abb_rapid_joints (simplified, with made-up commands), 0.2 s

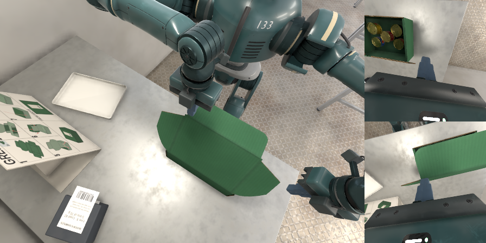R joints 114 18 -92 94 -67 91 -99, 418 -11 263, 1 5 -100, 8 100 5, 0. L joints 95 64 -83 93 104 -98 18, 461 329 196, -4 -19 -98, 23 95 -19, 0. Torso joints 347. Base. Camera 646 51 670, -41 -15 -90, -47 88 6
T_ROB_R: MoveAbsJ [113.7,18.3,-91.7,94.0,-67.2,91.0,-99.3], v10, fine, tool0;
T_ROB_R: g_MoveTo 0.0;
T_ROB_L: MoveAbsJ [95.3,63.5,-82.9,93.2,103.6,-98.1,18.2], v10, fine, tool0;
T_ROB_L: g_MoveTo 0.0;
Set_torso [346.5];
Set_base [0.0,0.0,0.0];

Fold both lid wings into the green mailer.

T_ROB_R: MoveAbsJ [113.0,27.6,-90.6,99.3,-67.2,91.7,-102.5], v300, fine, tool0;
T_ROB_L: g_MoveTo 0.3;
Set_base [0.0,0.1,0.0];
